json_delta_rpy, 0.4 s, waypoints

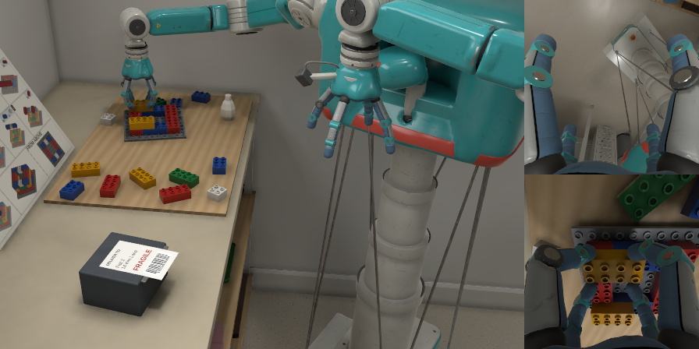R 121 -735 865, 1 1 -100, -1 100 1, 49, tips 0 -30 122, 30 0 122, 0 32 122, -32 0 122. L 354 -8 1090, 0 0 -100, 0 -100 0, 126, tips 0 73 123, 73 0 123, 0 -73 123, -73 0 123. Base. Camera 1184 359 1541, -72 -47 -51, -56 83 4

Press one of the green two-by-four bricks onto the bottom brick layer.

{"right": {"position": {"x": -0.2, "y": 0.8, "z": 10.3}, "grip": 0.43, "thumb": {"thumb_x": 0.0, "thumb_y": -4.2, "thumb_z": 1.0}, "index": {"index_x": 4.2, "index_y": 0.0, "index_z": 1.0}, "middle": {"middle_x": 0.0, "middle_y": 1.9, "middle_z": 1.0}, "ring": {"ring_x": -1.7, "ring_y": 0.0, "ring_z": 1.0}}, "left": {"position": {"x": -0.2, "y": 0.5, "z": 0.0}}, "base": {"forward": 0.2, "left": 0.0, "turn_left": 0.0}}
